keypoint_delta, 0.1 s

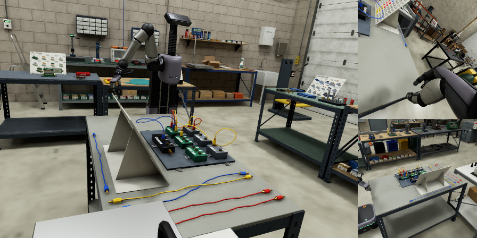R -392 336 1651, 14 99 -8, -50 0 -87, 11, tips 13 22 105, 13 56 105, 5 36 62, -8 34 55. Base. Camera 503, 2 29 96, 100 -8 0

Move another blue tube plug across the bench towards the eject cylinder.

R500500500t500501500i500500500m500500500r500500500 B500437500
